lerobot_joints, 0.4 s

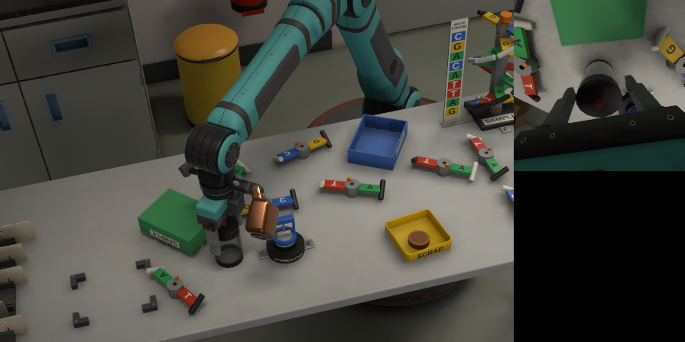R joints 20 24 76 0 80 -94, 844 -277 69, 0 0 -100, -96 27 0, 80. Camera 1972 111 1253, -73 -20 -65, -19 98 -9
{"j1.pos": 19.5, "j2.pos": 23.6, "j3.pos": 76.2, "j4.pos": 0.1, "j5.pos": 80.1, "j6.pos": -93.6, "grip.pos": 73}

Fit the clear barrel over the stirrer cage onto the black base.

{"j1.pos": 19.6, "j2.pos": 23.5, "j3.pos": 76.6, "j4.pos": 0.2, "j5.pos": 79.5, "j6.pos": -94.7, "grip.pos": 36}
